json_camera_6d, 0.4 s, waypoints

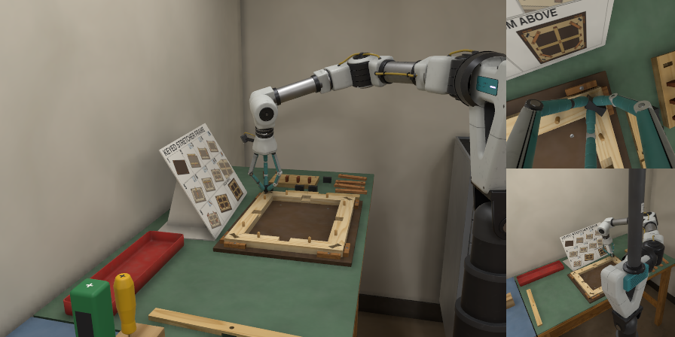R 45 63 1606, 3 86 51, 88 -27 39, 9, tips 0 -10 199, 9 5 199, -10 6 199. Base. Camera 556, -2 -96 -27
{"arm": {"position": [0.045, 0.063, 1.606], "rotation": [-0.473, -0.437, 0.765, 0.881, -0.268, 0.391], "gripper": 0.009, "thumb": [0.000, -0.010, 0.199], "index": [0.009, 0.005, 0.199], "middle": [-0.010, 0.006, 0.199]}, "base": [0.000, 0.000, 0.000]}

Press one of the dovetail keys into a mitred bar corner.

{"arm": {"position": [0.045, 0.068, 1.607], "rotation": [-0.472, -0.381, 0.795, 0.881, -0.174, 0.440], "gripper": 0.000, "thumb": [0.000, 0.000, 0.195], "index": [-0.010, -0.003, 0.191], "middle": [0.008, -0.002, 0.192]}, "base": [0.000, 0.000, 0.000]}
